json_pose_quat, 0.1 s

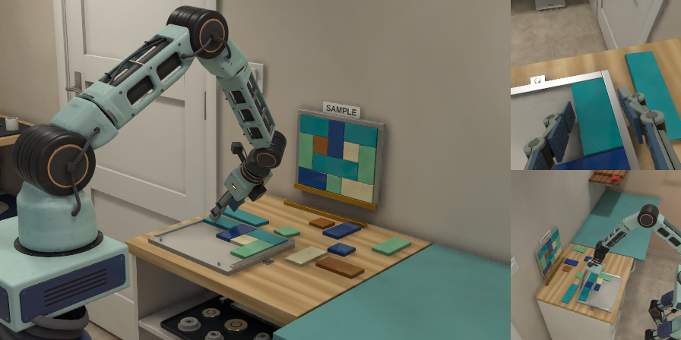R 609 159 57, 18 67 -72, 98 -6 20, 58. Base. Camera -573 -982 640, 72 63 -28, 66 -75 2
{"arm": {"position": [0.609, 0.159, 0.057], "rotation": [0.180, -0.650, -0.663, -0.326], "gripper": 0.058}, "base": [0.000, 0.000, 0.000]}

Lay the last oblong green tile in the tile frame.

{"arm": {"position": [0.624, 0.129, 0.070], "rotation": [0.167, -0.694, -0.613, -0.338]}}
